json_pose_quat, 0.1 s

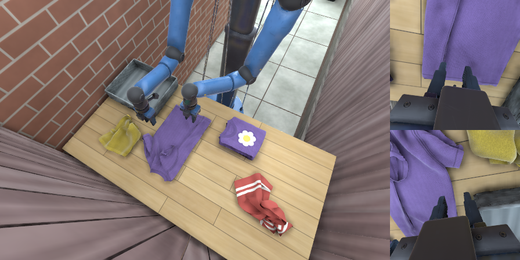R 562 -186 106, 3 7 -100, 0 -100 -7, 34. L 437 -8 102, 7 0 -100, 0 -100 0, 34. Base. Camera 816 275 977, -34 -23 -91, -51 86 -3
{"right": {"position": [0.562, -0.186, 0.106], "rotation": [0.033, -0.999, -0.002, -0.013], "gripper": 0.034}, "left": {"position": [0.437, -0.008, 0.102], "rotation": [0.000, -0.999, -0.001, -0.033], "gripper": 0.034}, "base": [0.000, 0.000, 0.000]}

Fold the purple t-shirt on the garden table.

{"right": {"position": [0.601, -0.187, 0.092], "rotation": [0.013, -1.000, -0.002, -0.006]}, "left": {"position": [0.409, -0.026, 0.090], "rotation": [0.000, -1.000, -0.001, -0.011]}}
